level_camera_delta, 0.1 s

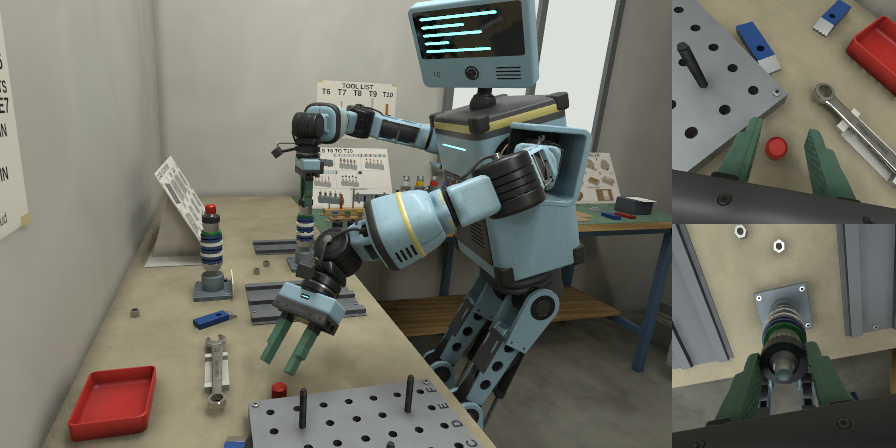R -74 265 1236, 0 100 0, -28 0 96, 40. L -73 400 631, -43 71 -57, -80 1 61, 42. Base. Camera 463, 1 26 97, 100 -4 0

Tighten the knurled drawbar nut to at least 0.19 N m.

R500500500499558499496 L500500500 B500500500
